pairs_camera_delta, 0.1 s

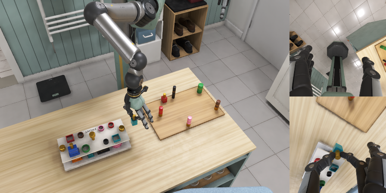R -50 92 1241, -2 70 71, 84 40 -36, 9, tips 0 -14 144, 23 82 143, 0 12 146, -23 84 143. L 454 -509 1536, -1 66 75, -24 73 -64, 126, tips 0 76 145, 23 -74 147, 0 -74 147, -23 -74 147. Base. Camera 1122, 0 -66 -75

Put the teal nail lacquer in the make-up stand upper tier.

R: position x=-33 y=+10 z=-34 rotation rx=-0.9 ry=-0.4 rz=+0.4 grip=-9 thumb thumb_x=+0 thumb_y=+12 thumb_z=-5 index index_x=+0 index_y=-4 index_z=+2 middle middle_x=+0 middle_y=-18 middle_z=-8 ring ring_x=+0 ring_y=-2 ring_z=+1 | L: position x=+0 y=+0 z=+0 rotation rx=+0.0 ry=+0.0 rz=+0.0 | base forward=+0 left=+0 turn_left=+0.0
